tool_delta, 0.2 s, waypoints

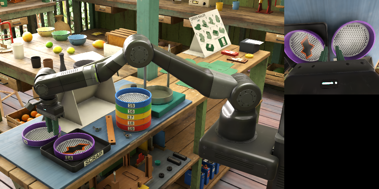R -359 719 1198, 1 100 0, -81 0 59, 25. Camera 796, 0 42 91, 100 0 0

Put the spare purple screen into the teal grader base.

R500501516500500500500
